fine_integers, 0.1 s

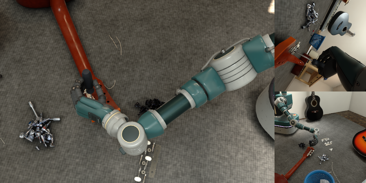R 607 -493 157, -49 -85 -19, 87 -50 -3, 18, tips 3 28 123, 22 60 125, 3 63 126, -13 64 123, -27 63 109. Camera 823 -87 1004, -34 -33 -88, -80 60 8
60699,-49294,15694,17506,10464,-14747,1834,305,2834,12283,2158,6038,12489,333,6297,12621,-1297,6403,12336,-2695,6302,10865

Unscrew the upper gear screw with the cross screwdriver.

60475,-49172,15269,16387,11454,-13439,323,940,4951,11671,2015,5003,12119,384,5521,12327,-1262,6042,12240,-2696,6289,10862
